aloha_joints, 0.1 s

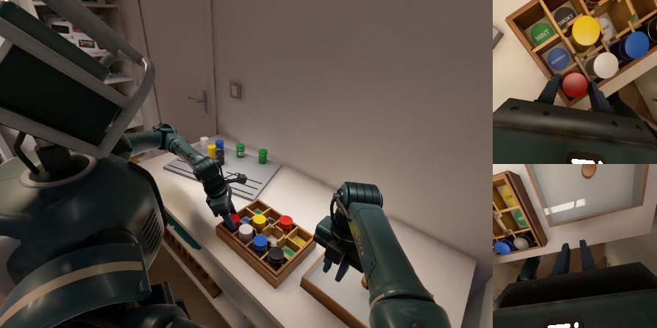R joints 102 48 -101 101 -83 87 -143, 469 -223 1012, 0 0 -100, 26 -97 0, 20. L joints 66 47 -82 132 55 -80 54, 378 110 920, 31 -18 -93, -50 -87 0, 53. Torso joints 417. Base. Camera 127 -414 1500, 42 74 -53, 88 -48 2
[1.155, 0.822, -1.436, 2.298, 0.952, -1.403, 0.941, 0.48, 1.774, 0.838, -1.754, 1.758, -1.441, 1.516, -2.503, 0.18, 0.417, 0.000, 0.000, 0.000]

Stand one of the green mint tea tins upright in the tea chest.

[1.165, 0.823, -1.427, 2.303, 0.967, -1.412, 0.942, 0.48, 1.774, 0.838, -1.754, 1.758, -1.441, 1.516, -2.502, 0.18, 0.417, 0.000, 0.000, 0.000]
